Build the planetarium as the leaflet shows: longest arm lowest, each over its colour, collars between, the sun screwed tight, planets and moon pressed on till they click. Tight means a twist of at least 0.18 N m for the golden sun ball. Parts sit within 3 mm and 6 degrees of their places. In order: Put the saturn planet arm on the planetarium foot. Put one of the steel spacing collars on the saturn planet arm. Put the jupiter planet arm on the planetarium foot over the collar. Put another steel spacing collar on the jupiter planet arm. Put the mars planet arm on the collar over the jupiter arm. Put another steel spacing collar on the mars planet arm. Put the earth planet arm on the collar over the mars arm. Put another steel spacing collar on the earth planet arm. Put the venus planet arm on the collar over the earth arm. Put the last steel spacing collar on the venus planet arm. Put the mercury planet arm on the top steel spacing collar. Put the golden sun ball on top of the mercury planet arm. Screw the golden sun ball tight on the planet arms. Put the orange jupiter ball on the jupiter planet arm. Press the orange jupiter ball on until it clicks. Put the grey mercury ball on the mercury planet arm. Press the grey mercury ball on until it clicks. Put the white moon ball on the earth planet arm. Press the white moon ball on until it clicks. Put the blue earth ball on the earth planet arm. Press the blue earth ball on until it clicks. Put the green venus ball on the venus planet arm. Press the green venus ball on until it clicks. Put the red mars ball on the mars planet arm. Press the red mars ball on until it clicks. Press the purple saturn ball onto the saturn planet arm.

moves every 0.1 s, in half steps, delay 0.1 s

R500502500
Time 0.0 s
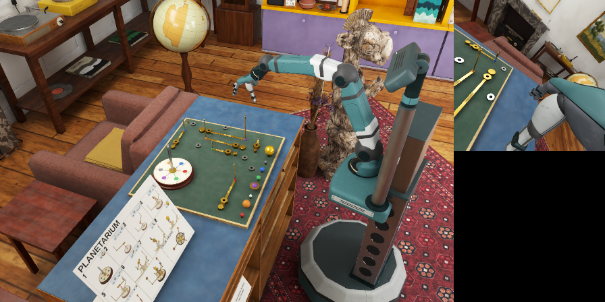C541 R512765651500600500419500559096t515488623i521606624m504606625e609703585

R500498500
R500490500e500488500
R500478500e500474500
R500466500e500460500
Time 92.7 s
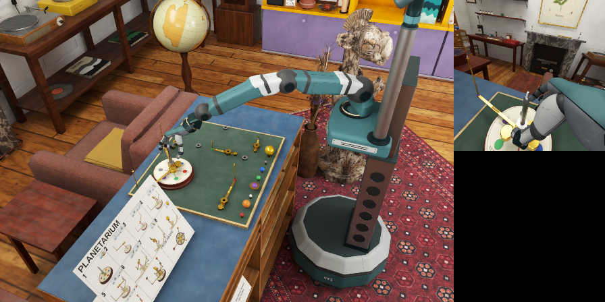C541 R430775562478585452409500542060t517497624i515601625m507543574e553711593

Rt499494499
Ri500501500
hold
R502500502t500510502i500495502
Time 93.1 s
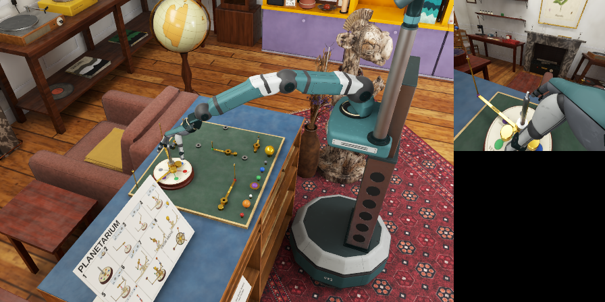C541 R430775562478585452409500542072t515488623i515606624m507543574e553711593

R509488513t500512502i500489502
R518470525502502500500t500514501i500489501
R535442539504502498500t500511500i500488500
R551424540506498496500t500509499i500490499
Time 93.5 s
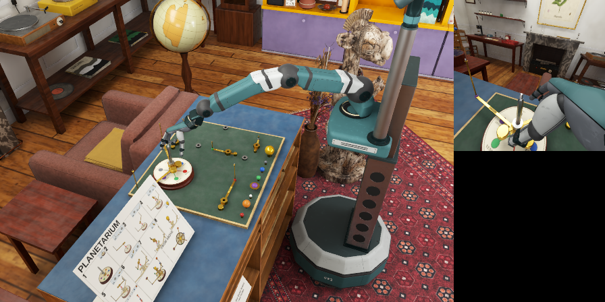C541 R433769567477586453410500543050t516503625i515593625m507543574e556701595

R567422515510490495500t500510500i500488500
R576434479515482493500t500512500i500487500
R581456440515476493500t500501500i500496500
R581478412513472493500t500504500i500496500m500500499
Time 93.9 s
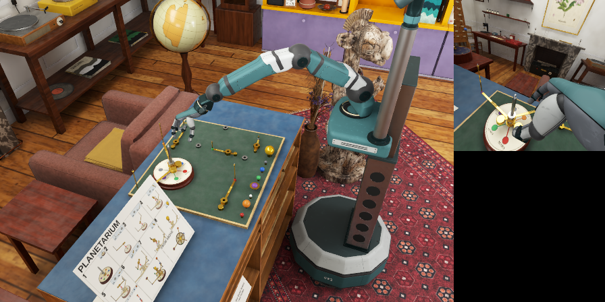C541 R448755564485590459406499533033t515514625i515579625m507543574e567682594

R580500397512472495500i500496500m500501500
R578516393510470495500
R576530393508472497500t500503500i500496500
R574540395508474499500t500504500
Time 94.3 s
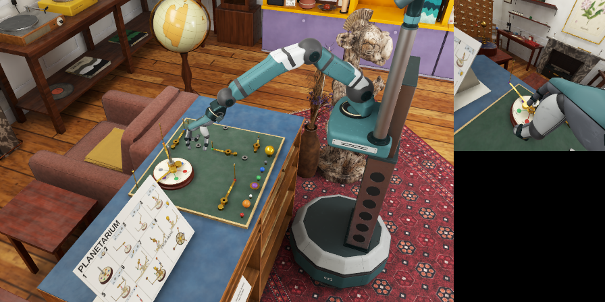C541 R462756547494593463401500516030t515515625i515576625m507544574e572677589

R571556401506474498500t500502500i500498500
R571568409506476498500t500506499i500493499m500500497
R566582421504480498500t500502500i500498500m500499500
R561594434502484500500i500501500
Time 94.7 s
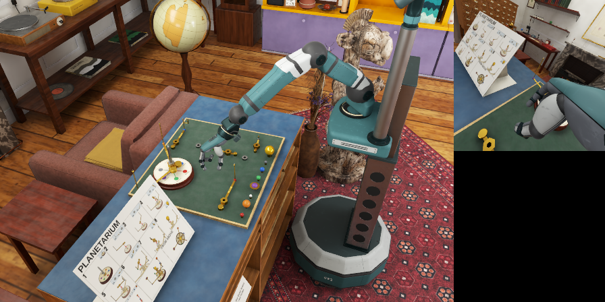C541 R479771526501595468400500497022t516520624i515571625m507544573e575678579

R545598453502488500500
R532596470502492500500
R517574485500496500500
R508550495
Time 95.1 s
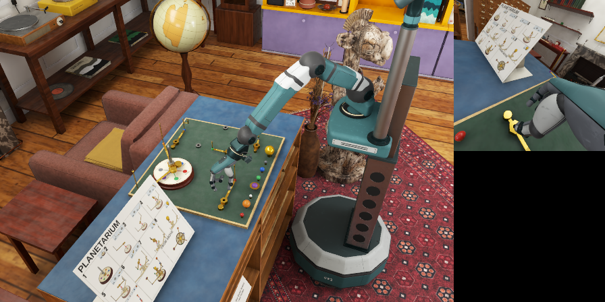C541 R485788519503595469400500491024t515519625i515574625m507543574e573683574

R504524498
hold
R500502500
hold
R500504500
R500522500
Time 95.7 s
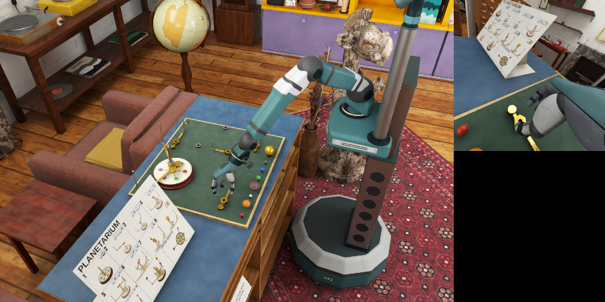C541 R486792519503595468400500491024t515519625i515574625m507543574e571686573

R500542500
R500550502
R500546500t500506500i500496500
R500530500
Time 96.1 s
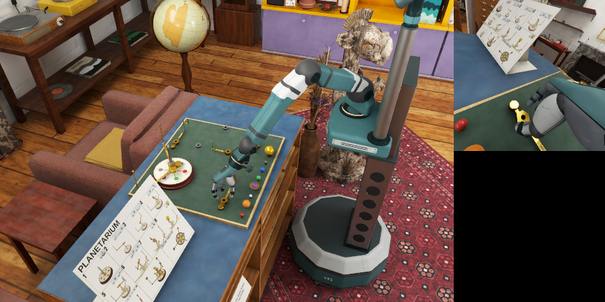C541 R486799519503595469400500490024t515519625i515574625m507543574e568692571

R500514500i500496500
Rt500505500i500496500
R500504502t500505500i500496500
Ri500496500
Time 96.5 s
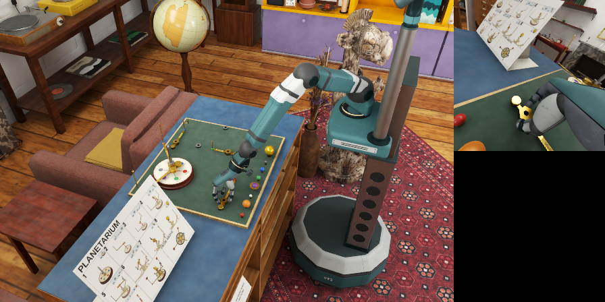C541 R486802519503595468400500490016t516525625i515570625m507543574e568693571

Rt499500500i500496500
Rt500505498i500497499
Rt500513496i501490497m500500498
R500502500502498500500t501520494i502484495m500500497
R500500498510490501500t501520494i502482494m500500497
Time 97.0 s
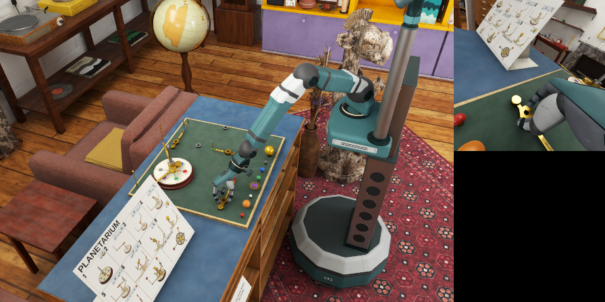C541 R486802519503595469400500490012t515528624i515567625m507543573e568693571

R500500496518478503500m500500497
R500500494526466506500m500500497
R500500494531458508500m500500497
R500500494531454512500m500500497
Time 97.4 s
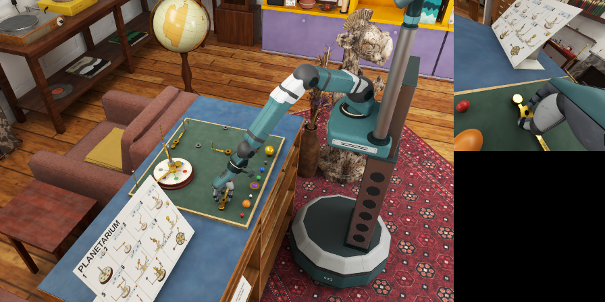C541 R486802519505598483404500473011t515529624i515566625m507543570e568693571

R502500494531452514500
R504500494529452516500m500500497
R504502496529452518500
R504502496526454522500m500500497
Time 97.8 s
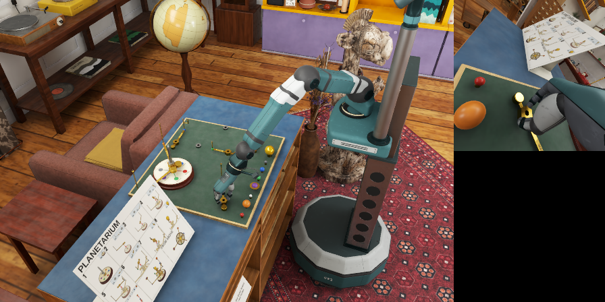C541 R486802518496600506418500442011t515529624i515566625m507543566e568694569

R506502496525456522500
R506502498519466519500
R504502498513476515500m500501499
R502502500505488508500
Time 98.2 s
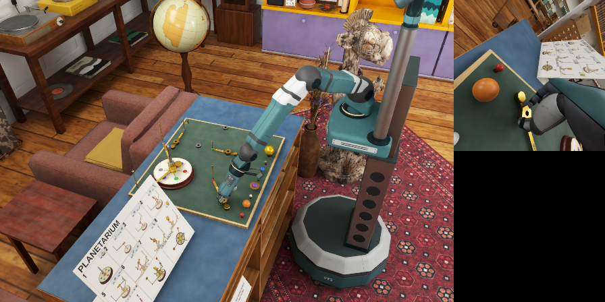C541 R486802518477596518439500421011t515529624i515566625m507543564e569693568

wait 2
Rt501514496i502486496m500501499
R500500502t501505499i501495499m500501500
Rt500499500i500501500m500499500
Rt500497500i500503500m500499501
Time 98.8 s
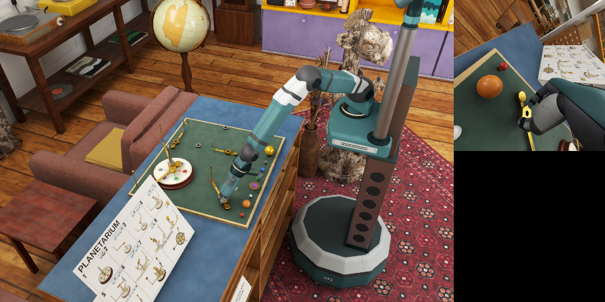C541 R486802518475595518440500420012t515529624i515567625m507545563e570693568

Rt500495500i500505500
Rt500490500i500509500m500499505
Rt500492500i500506500m500500506
Rm500499507
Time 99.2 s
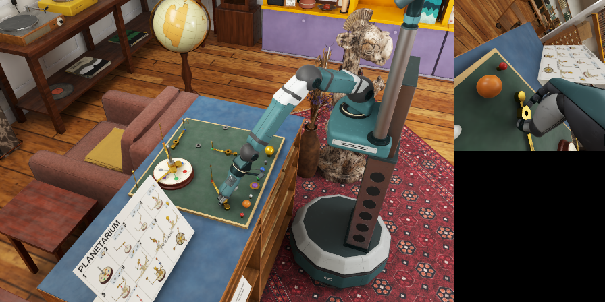C541 R486802518475595518440500420022t515522624i515574625m507543566e570693568

Rm499500506
R498500500496508494500
R496500502491520487500m500501503
R494500504481534481500
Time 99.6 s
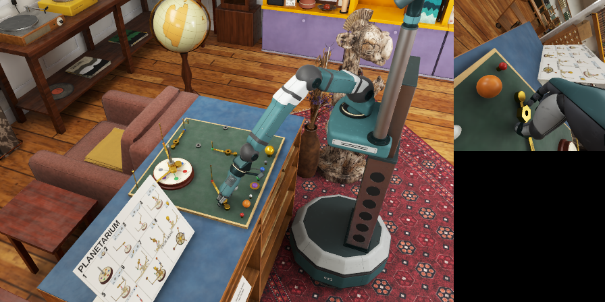C541 R486802518479596517437500422026t515518624i515576625m506543573e569693568

R496502504476544476500
R496500504472548478500
R496500504471550480500
R496502506469550482500
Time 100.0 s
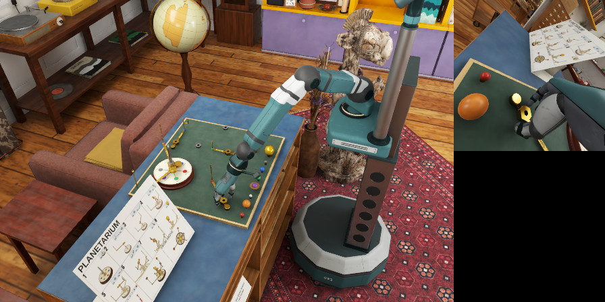C541 R486802518497600503416499445027t515518624i515576625m507544574e568694569

R497502508467550484500
R499504508465550487500
R499502508463548491500
R499504508462544495500
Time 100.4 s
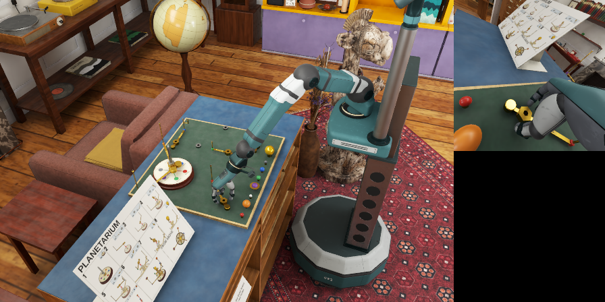C541 R486802518505598479402500478027t515518624i515576625m507544574e568693571

R502504506462540497500
R502504506470530498500
R502504504480520499500t500505500i501496500
R500504502490510499500
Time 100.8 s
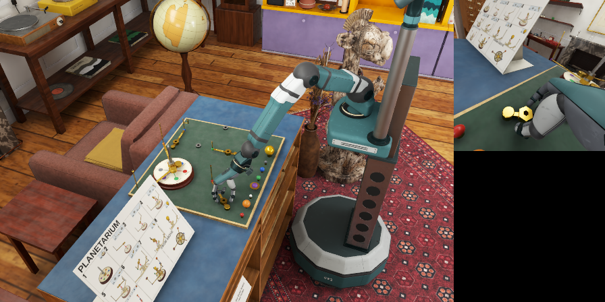C541 R486802519498590456400500504027t515518624i515576625m507544574e568692572

R500504502i500496500
R500504502t500504500i500496500
Rt500503500
R500504500t500503500i500496500
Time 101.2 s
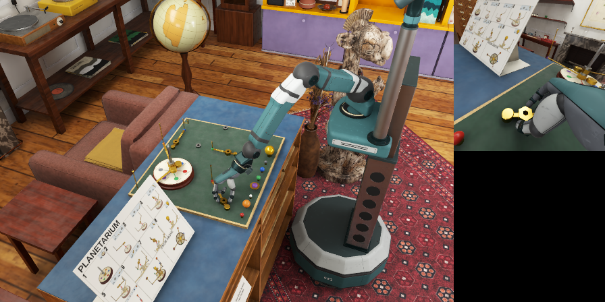C541 R486802519497589454400500507019t516524624i515571625m507544574e568692572

Rt500504500i500497500
Ri500497500
Rt500504500i500496500
Rt499500500i500501500
Rt500507498i501494498m500500499
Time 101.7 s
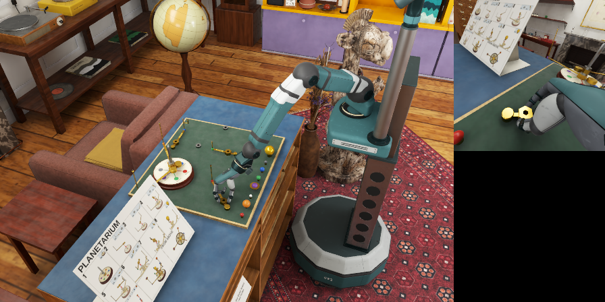C541 R486802519497589454400500507012t516528624i516566625m507544572e568692572

Rt501514496i502487496m500500497
Rt501519494i502482494
Ri502483495m500500497
Ri502483495m500500497
Rt502517495m500500497
R500498500m500500497
R500486500m500500497
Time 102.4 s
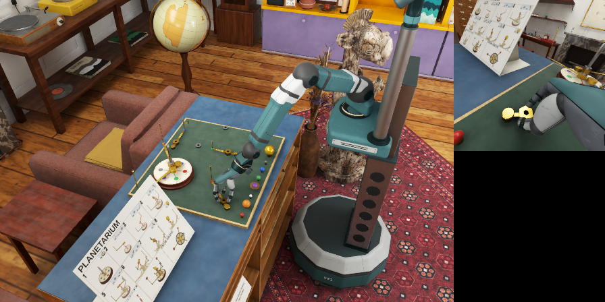C541 R486802519497589454400500507011t515529624i515566625m507544568e568692572

R502472502
R507456511508492501500t502518495m500500497
R515446521518484501500
R523434538530474500500m500500497
